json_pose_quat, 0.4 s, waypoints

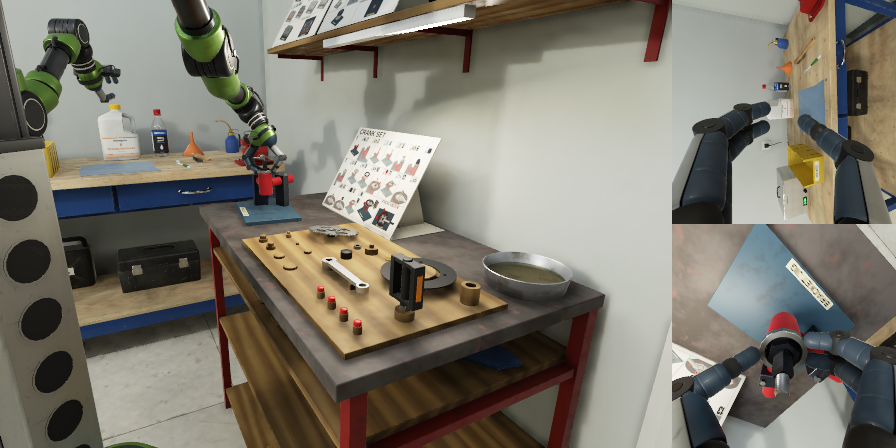R 669 -92 983, 0 0 -100, 9 100 0, 42, tips 0 -32 129, 12 27 130, -12 28 130. L 611 414 1241, 90 33 -30, -29 -10 -95, 30, tips 0 24 145, 12 -23 146, -12 -23 146. Base. Camera -504 -705 1223, 91 29 -30, 31 -95 1
{"right": {"position": [0.669, -0.092, 0.983], "rotation": [0.002, -0.045, -0.999, 0.001], "gripper": 0.042, "thumb": [0.000, -0.032, 0.129], "index": [0.012, 0.027, 0.130], "middle": [-0.012, 0.028, 0.130]}, "left": {"position": [0.611, 0.414, 1.241], "rotation": [0.484, -0.661, 0.464, -0.337], "gripper": 0.030, "thumb": [0.000, 0.024, 0.145], "index": [0.012, -0.023, 0.146], "middle": [-0.012, -0.023, 0.146]}, "base": [0.000, 0.000, 0.000]}

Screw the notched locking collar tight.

{"right": {"position": [0.668, -0.092, 0.984], "rotation": [0.000, 0.355, -0.935, -0.001], "gripper": 0.047, "thumb": [0.000, -0.034, 0.132], "index": [0.012, 0.029, 0.130], "middle": [-0.012, 0.030, 0.130]}, "left": {"position": [0.610, 0.414, 1.241], "rotation": [0.484, -0.660, 0.465, -0.337]}}
